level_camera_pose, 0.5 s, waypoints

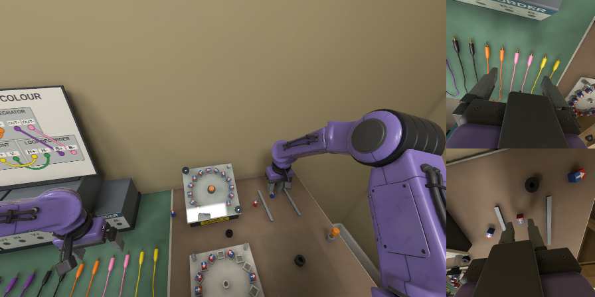R 219 599 478, 0 100 0, 98 0 19, 31. L -347 531 210, 0 100 0, 98 0 20, 94. Base. Camera 653, 0 62 79, 100 0 0
R555650369500600500598500519031 L413633302500600500598500520094 B500500500

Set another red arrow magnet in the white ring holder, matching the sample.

R555657370500600500598500520031
